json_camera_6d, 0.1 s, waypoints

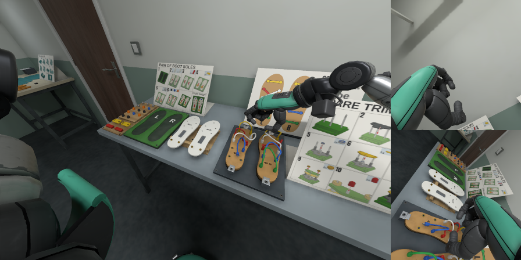R 210 -10 428, 2 68 74, -77 -45 44, 15, tips 17 26 106, 17 68 108, 6 44 74, -10 40 66, -21 39 59. L -18 -356 222, 39 6 92, -26 97 4, 15, tips 17 -26 106, 17 -68 108, 7 -43 74, -10 -40 66, -21 -39 59. Base. Head 28 33. Camera 463, -6 -77 -63
{"right": {"position": [0.210, -0.010, 0.428], "rotation": [-0.632, 0.581, -0.513, -0.774, -0.454, 0.440], "gripper": 0.015, "thumb": [0.017, 0.026, 0.106], "index": [0.017, 0.068, 0.108], "middle": [0.006, 0.044, 0.074], "ring": [-0.010, 0.040, 0.066], "little": [-0.021, 0.039, 0.059]}, "left": {"position": [-0.018, -0.356, 0.222], "rotation": [0.886, 0.253, -0.389, -0.259, 0.965, 0.040], "gripper": 0.015, "thumb": [0.017, -0.026, 0.106], "index": [0.017, -0.068, 0.108], "middle": [0.007, -0.043, 0.074], "ring": [-0.010, -0.040, 0.066], "little": [-0.021, -0.039, 0.059]}, "base": [0.000, 0.000, 0.000], "head": [0.481, 0.579]}

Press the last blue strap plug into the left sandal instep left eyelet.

{"right": {"position": [0.182, 0.027, 0.486], "rotation": [-0.481, 0.593, -0.645, -0.876, -0.289, 0.387], "gripper": 0.015, "thumb": [0.017, 0.026, 0.106], "index": [0.018, 0.068, 0.107], "middle": [0.006, 0.044, 0.074], "ring": [-0.010, 0.040, 0.066], "little": [-0.021, 0.040, 0.059]}, "left": {"position": [-0.018, -0.355, 0.222], "rotation": [0.884, 0.258, -0.391, -0.263, 0.964, 0.040], "gripper": 0.015, "thumb": [0.017, -0.026, 0.107], "index": [0.017, -0.068, 0.108], "middle": [0.007, -0.043, 0.074], "ring": [-0.010, -0.040, 0.066], "little": [-0.021, -0.039, 0.059]}, "base": [0.000, 0.000, 0.001], "head": [0.472, 0.579]}
